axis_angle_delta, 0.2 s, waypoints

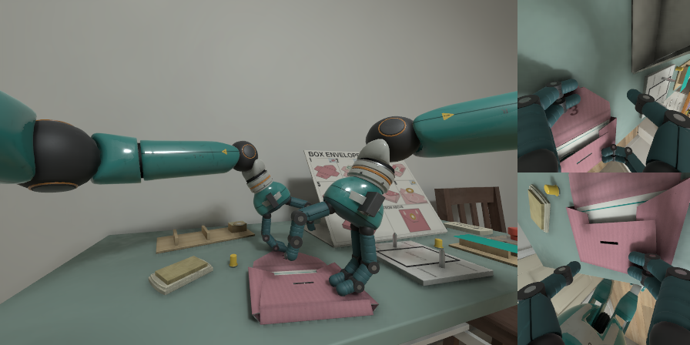R 467 -28 49, -17 53 -83, 15 -82 -55, 67, tips 0 -42 142, 12 42 143, -12 42 143. L 640 -9 35, 16 -54 -83, 14 -82 56, 67, tips 0 42 141, 12 -43 142, -12 -41 142. Base. Head 9 0. Camera 185 14 191, 99 15 0, 15 -99 0

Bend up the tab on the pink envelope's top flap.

right position: 0.1 0.0 -0.6; rotation: 0.96 -0.16 0.23 0.7; gripper: 7.4; thumb: 0.0 0.0 0.0; index: 0.0 0.7 0.1; middle: 0.0 0.7 0.1
left position: -0.6 -0.4 -0.3; rotation: -0.27 0.96 0.00 4.4; thumb: 0.0 -0.1 0.0; index: 0.0 0.4 0.0; middle: 0.0 -0.4 0.1
base: 0.0 0.0 0.0
head: -0.1 0.1
